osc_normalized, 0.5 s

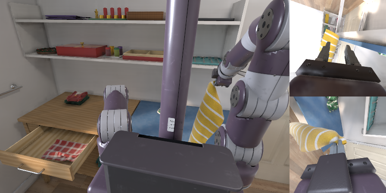R 424 -185 1282, 77 1 -64, 64 -4 77, 5. L 417 95 809, 26 -91 -32, 96 27 -1, 47. Base. Camera -353 -7 1537, 88 20 -42, 23 -97 1

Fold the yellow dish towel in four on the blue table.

[0.000, 0.000, 0.000, 0.000, 0.000, 0.000, 0.94, 0.000, 0.000, 0.000, 0.000, 0.000, 0.000, -0.01, 0.000, 0.000, 0.000]
